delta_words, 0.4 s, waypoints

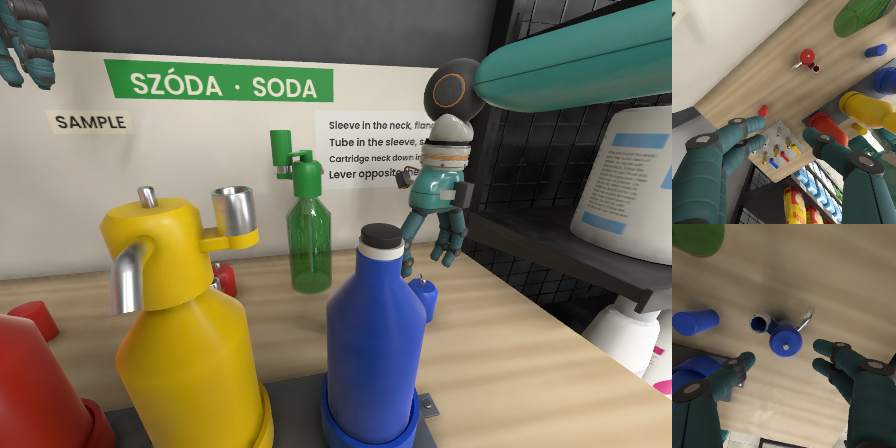R 141 196 332, -2 100 0, 87 1 50, 63, tips 0 -41 145, 12 40 147, -12 39 146. L -339 -60 313, 0 100 -1, 87 0 -49, 40, tips 0 29 145, 12 -28 146, -12 -28 146. Base. Camera 301, 0 37 93, 100 0 0

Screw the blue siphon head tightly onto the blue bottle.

R right 1 down 52 away 1 cw 6 open 1t500500500i500500500m500499500 L right 0 open 1t500500500i500501500m500501500 B500500500
